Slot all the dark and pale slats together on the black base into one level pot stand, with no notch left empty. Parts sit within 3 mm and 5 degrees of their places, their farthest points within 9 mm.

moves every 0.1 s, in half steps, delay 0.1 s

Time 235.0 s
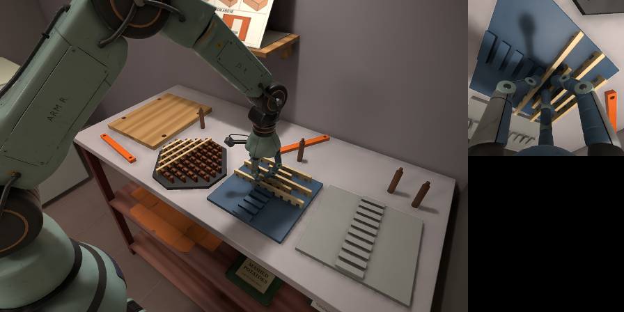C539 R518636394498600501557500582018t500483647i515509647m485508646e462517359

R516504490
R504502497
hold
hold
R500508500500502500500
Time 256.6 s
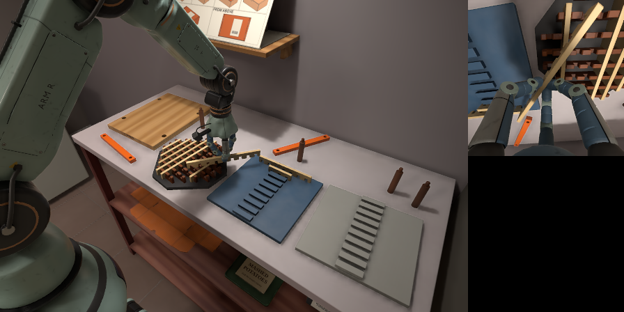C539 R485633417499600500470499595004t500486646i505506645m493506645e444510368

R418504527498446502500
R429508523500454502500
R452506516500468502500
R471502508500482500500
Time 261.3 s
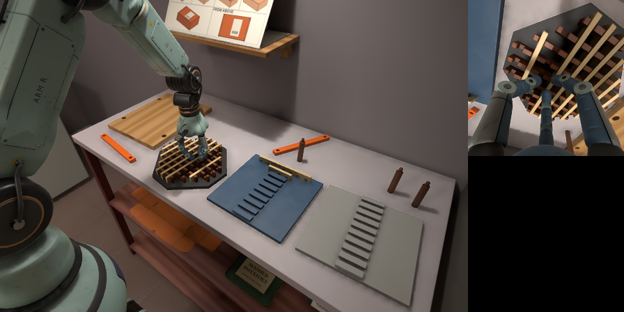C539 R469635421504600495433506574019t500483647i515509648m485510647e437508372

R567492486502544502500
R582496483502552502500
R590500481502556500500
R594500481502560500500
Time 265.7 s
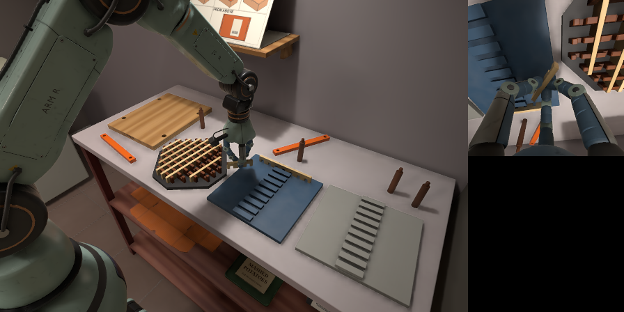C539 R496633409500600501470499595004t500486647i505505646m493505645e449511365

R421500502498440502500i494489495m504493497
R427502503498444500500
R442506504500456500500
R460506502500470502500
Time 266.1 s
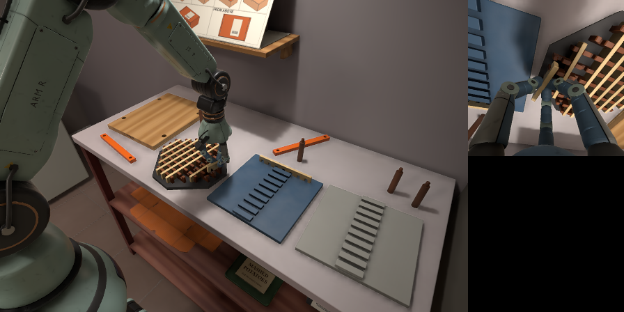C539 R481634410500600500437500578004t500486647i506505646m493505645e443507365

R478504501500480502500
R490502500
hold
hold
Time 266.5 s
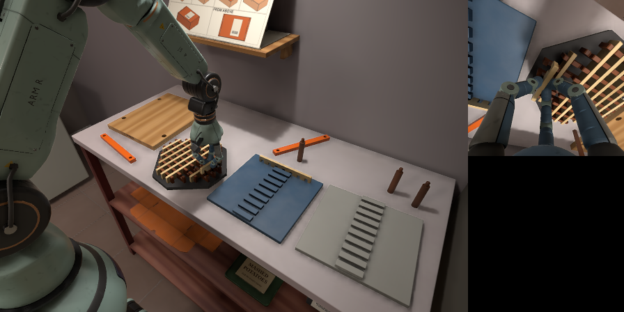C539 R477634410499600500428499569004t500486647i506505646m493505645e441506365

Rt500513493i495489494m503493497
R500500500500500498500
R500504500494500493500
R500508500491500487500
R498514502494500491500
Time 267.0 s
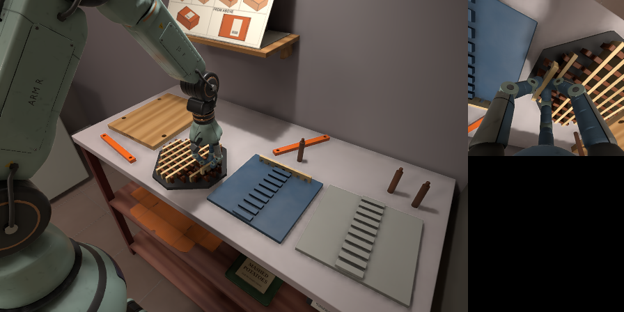C539 R477635410502600497428504569004t500486647i506505646m493505645e440506366

R498516500
R500516500
R502514500
R500508500t500512495i489493493m508495495
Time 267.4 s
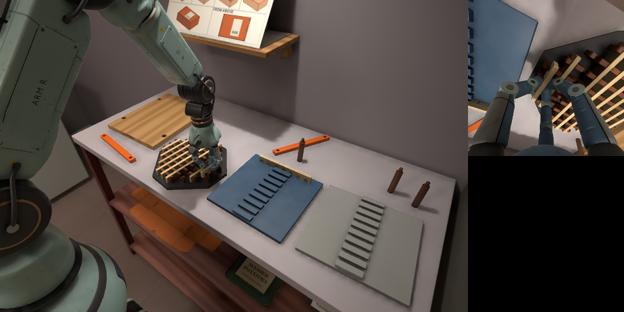C539 R477639410505600496428507569004t500486647i506505646m493505645e441508369

R500504500
R500504500
hold
hold
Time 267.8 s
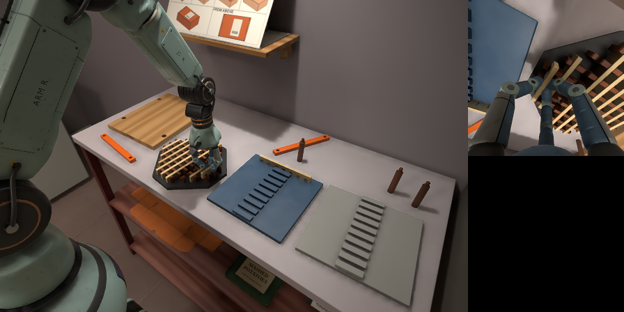C539 R477639410505600496428507569004t500486647i505505646m493505645e441508369

R500502500t500506498i495496497m504497498
Rt500500499i499500500m501500500
Rt500498500i502501500m498501500
R500500500t500496500i504502500m496502500
R500492500t500496500i505502500
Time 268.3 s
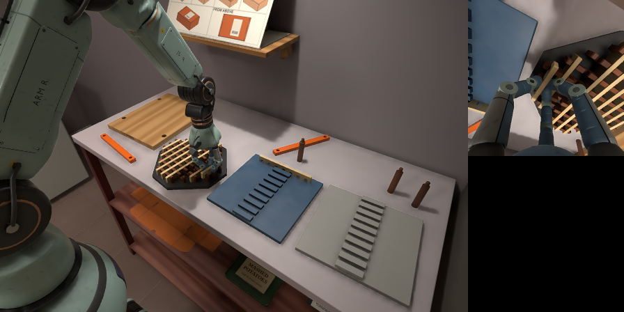C539 R477639410505600496428507569008t500483648i506506646m491507645e441508369

R500482500m498501500
R500480500t500500499i505502500m498501500
R502484498i505502501m497501501
R511492492t500502499
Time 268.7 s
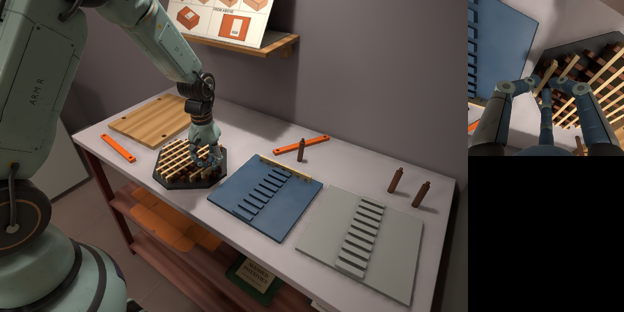C539 R477635410505600496428507569016t500482647i512509646m488508645e440506367

R518496486498500502500t500501500i503500501m497500501
R514502489m498500501
R505508497
R500516500
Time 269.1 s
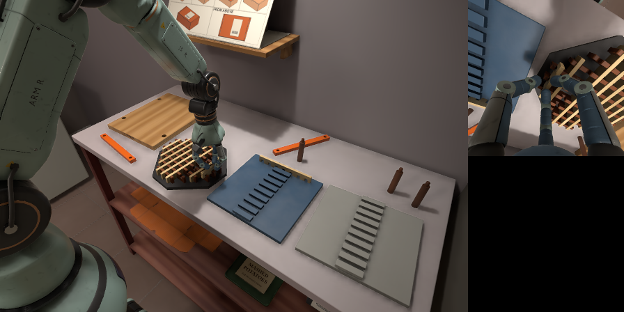C539 R480635408504600495428506569018t500482647i514509647m486508646e441506366

R498522500
R500524500
R500518500
R500512498
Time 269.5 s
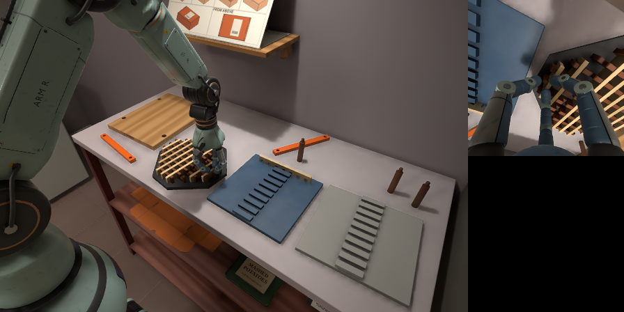C539 R479639408504600495428506569017t500482647i514507646m486508646e442508368

Ri501502501m499501501
hold
hold
R500502498
R502494500i502503502m499502502
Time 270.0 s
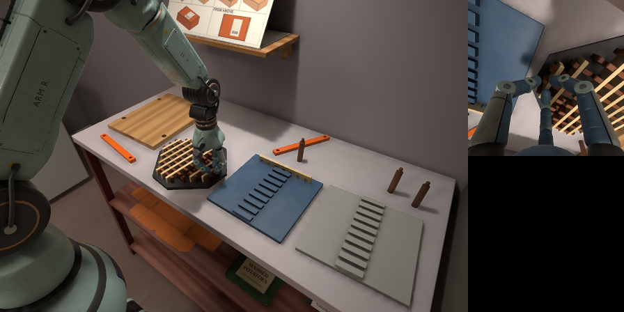C539 R479639408504600495428506569017t500482647i514508646m486508646e442508368

R506486501500504500500
R510478500500508500500i500501500m500501500
R525478501500518500500i499499499m500499499
R542482504502530500500
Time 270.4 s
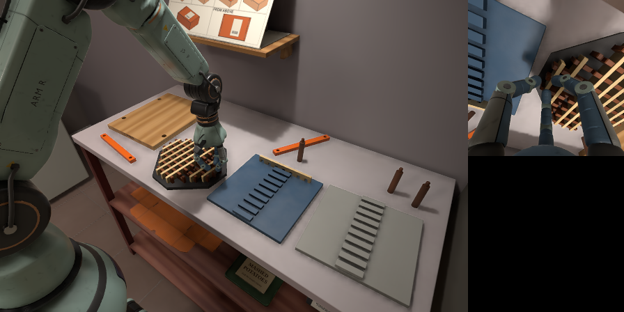C539 R482635408504600495433506574019t500482647i515510647m485509647e442507366

R558492506502544500500
R573498507502552500500
R579500508502556500500
R579500508504558499500
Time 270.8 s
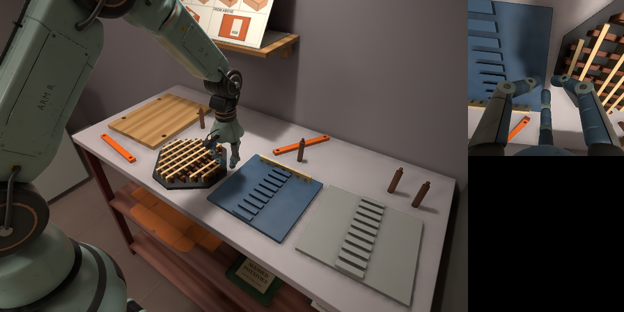C539 R497634409502600496465505593019t500482647i515509646m485508646e450512367

R577500507504556499500
R577500507504556499500
R579500506504558499500
R579502506502558500500
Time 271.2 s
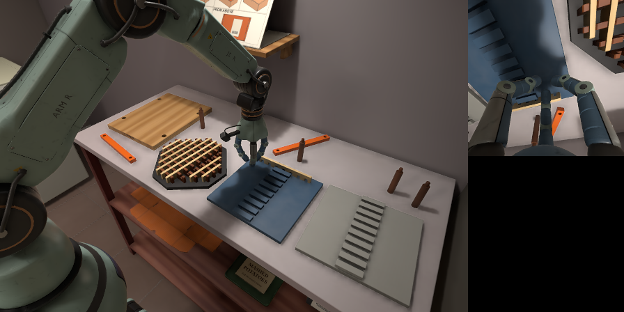C539 R512634411500600497502503600019t500482647i515509646m485508646e456518367

R579502506502558500500
R577502507504556499500
R569508506504550499500
R556516505504542499500
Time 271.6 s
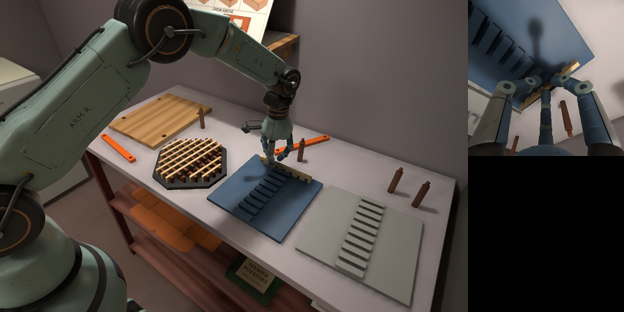C539 R528634412499600499543501590019t500482647i515509646m485508646e466527368

R540516504502528500500
R523510503502516500500
R510504500
R504500499500502498500
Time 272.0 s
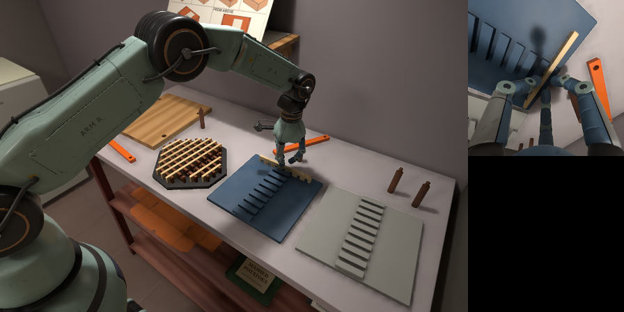C539 R536637413499600501559500580019t500482647i515509646m485508646e471536368

R500500500
R498500500500500500500
R500502500
R500508500500502500500
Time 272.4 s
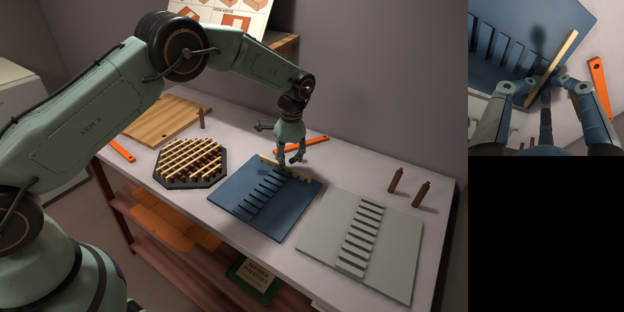C539 R536637413499600501560500580019t500482647i515509646m485508646e471536368

R500516500
R500522500
R500524500t500505500i496497500m504498500
R500516500
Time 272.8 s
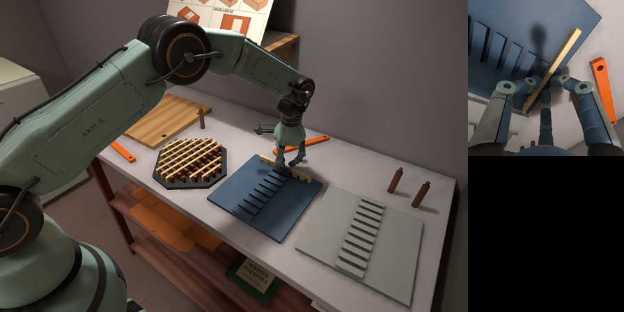C539 R536641413499600501561500580017t500484647i514508647m485508647e472538369

R500506500t500506500i496497500m504498500
Rt500500499i495497500m505497500
Rt500500499i495497500m500499500
Ri495496499
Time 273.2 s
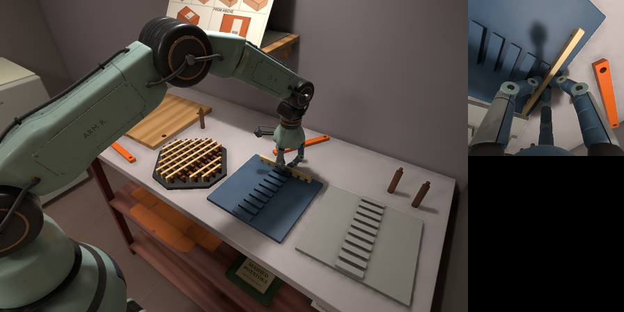C539 R536642413499600501561500580010t500485647i510506648m489507647e472538369

Rm499500499
Rt500505498i495497497m507496497
Rt500509496i491494494m511494495
R500498500t500512494i489492492m513492493
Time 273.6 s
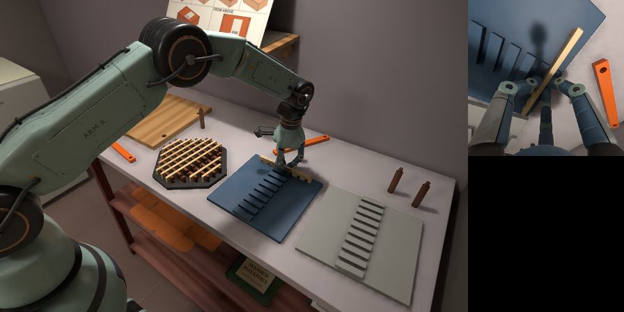C539 R536642413499600501560500580005t500485647i506505646m493505645e472538369

R498488500m509493495
R494474501500496500500i491492494
R480462502500488500500t500510495m507493495
R462460504500478500500i492491494
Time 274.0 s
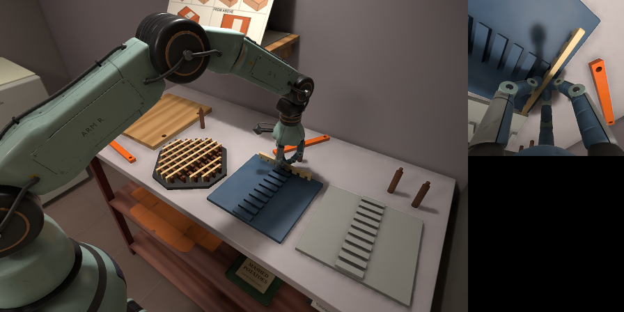C539 R534637413499600501557500582004t500486646i506505646m493505645e470534369

R438470507500462500500
R420488508500450500500
R409498506500444500500i489493493m509494494
R402498508500440500500
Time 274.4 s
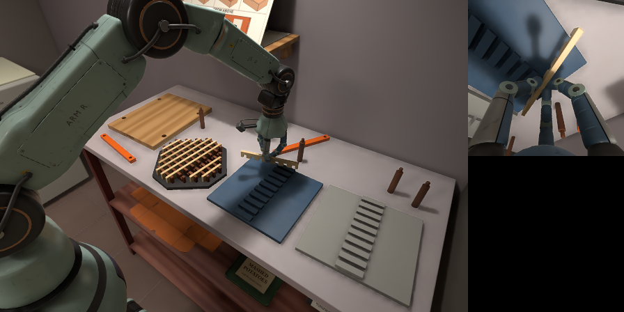C539 R518633415500600501526499597004t500486646i506505646m494505645e461523368

R400498508498440502500
R402500510498442502500
R402500510500440502500
R400498508500438500500
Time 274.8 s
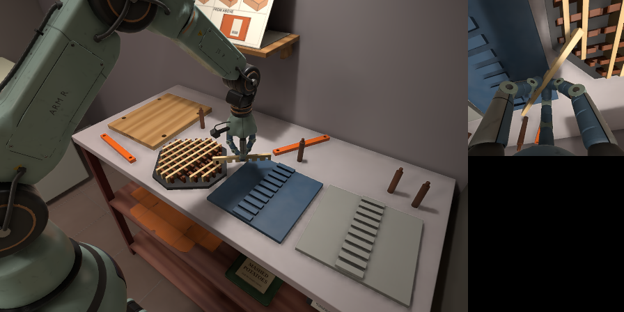C539 R496633417499600501481499598004t500486646i506505646m494505645e450514369

R400498508500438500500
R402500510500440500500
R414504508500446502500
R426508505498454502500
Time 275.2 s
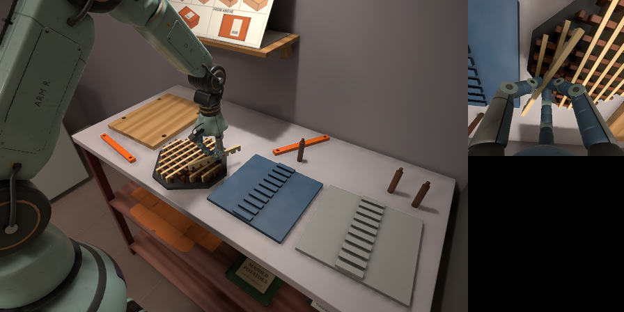C539 R476633418500600500440499580004t500486646i506505646m494505645e440508369

R450506504498470502500
R470504504500482500500
R486500503
R496500499500498502500
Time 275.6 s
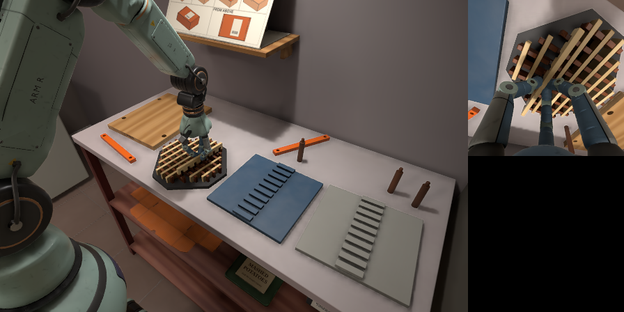C539 R468634419500600500428500570004t500486646i506505646m494505645e437507369

hold
hold
R498504500497498495500
R498510500494498491500
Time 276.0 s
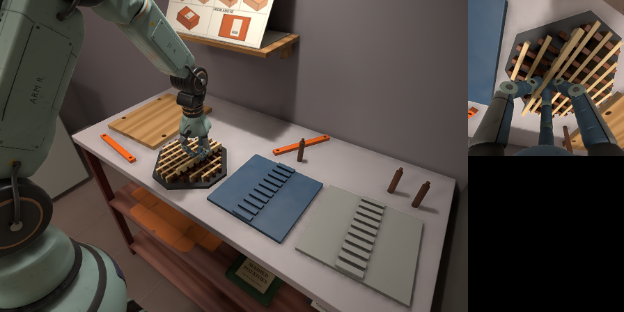C539 R468635419501600499428501569004t500486646i506505646m494505645e437507370

R498516500495500495500
R500518500
R500516500
R500512500
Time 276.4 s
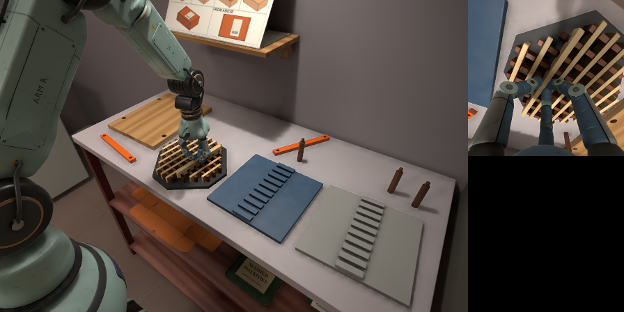C539 R467638419503600497428504569004t500486646i506505646m494505645e437508372

R500508500
R500506500
hold
hold
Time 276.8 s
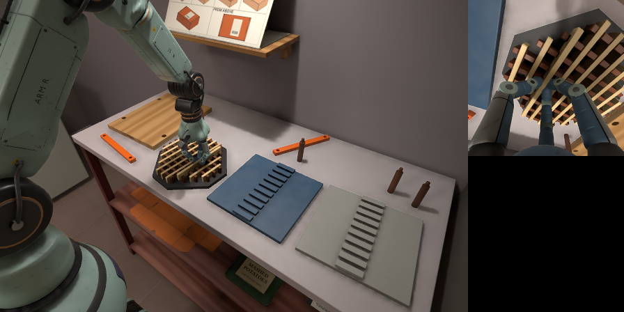C539 R467639419503600497428504569005t500485647i506505646m494505645e437509372

R500502500t500508497i492494495m507495496
R500500500t500503499i497498499m502498499
Rt500499500i501501500m499501500
R500500500t500497500i503501500m497501500
R500492500t500496499i503502499m497502499
R500484500
R502482500t500499500i503501500m497501500
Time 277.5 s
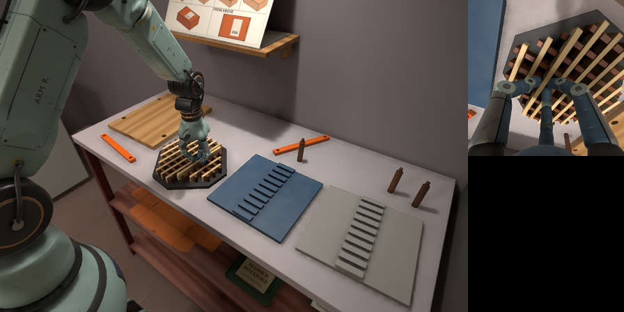C539 R467638419503600497428504569011t500482646i508507646m491507645e437509372

R502486500t500502500i505502500m496501501
R511492492498500498500i505501501m496501502
R518496486495500497500t500501500
R512502489m498501501
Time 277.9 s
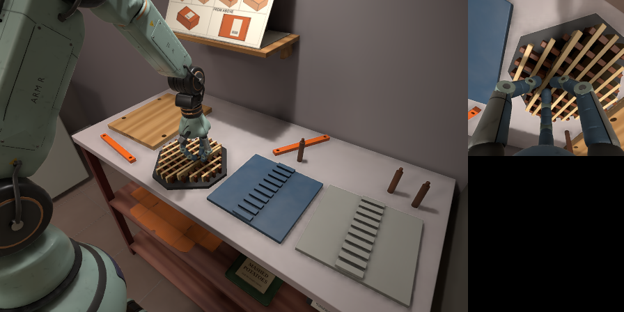C539 R470635417504600495428506569016t500483646i514508646m487508646e437507370

R504508497
R500514500i501500500m499500500
R500518500m499500500
R500518500
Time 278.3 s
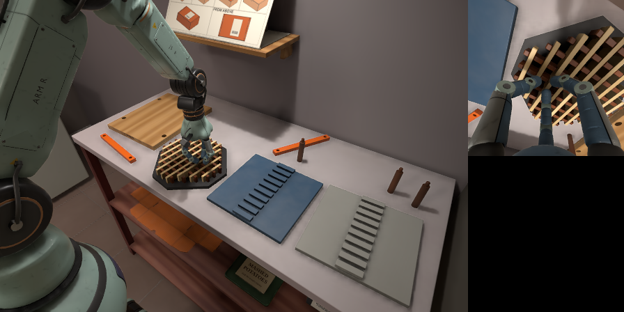C539 R470638417504600495428506569017t500483646i514508646m486508646e438509371

R500516500
R498514498
hold
R500510498i501501501
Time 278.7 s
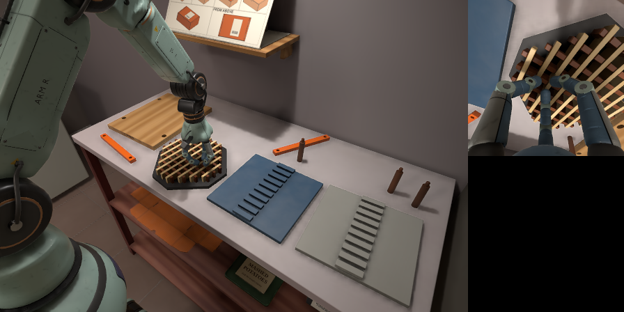C539 R470639417504600496428506569017t500483646i514508645m486507645e438509372

Ri502502502m499502502
R500508498
R500502498m499503502
R500490498t500493500i509506502m492507502
R496466499t500481500i521513501m479514501
R490440500t500471500i527516499m472516499
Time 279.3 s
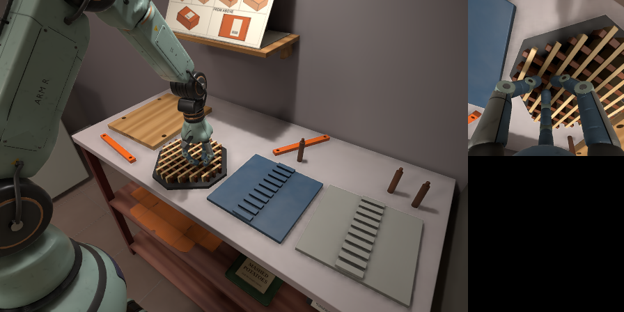C539 R470638417504600495428506569022t500481646i516510647m484510647e438509371

R481422496t500465500i530517499m470517499
R472418493t500464500i531517499m469517499
R466422495t500467500i529516500m472516500
R462426494i521512499m479511499
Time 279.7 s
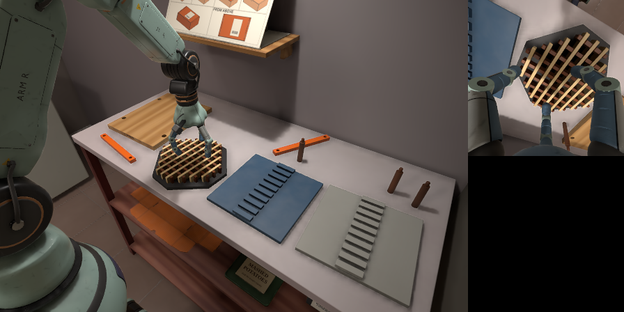C539 R465620416504600495428506569112t500435647i555532648m445533648e429498361

R462432494t500490500
R462434494t500494499
R464440495
R469450496t500499500
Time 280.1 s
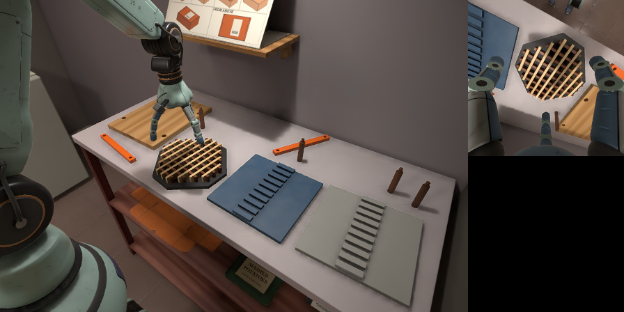C539 R458607415505600495428506569142t500419647i571541646m429541646e424494353

R477464497
R487480498
R496492499
hold
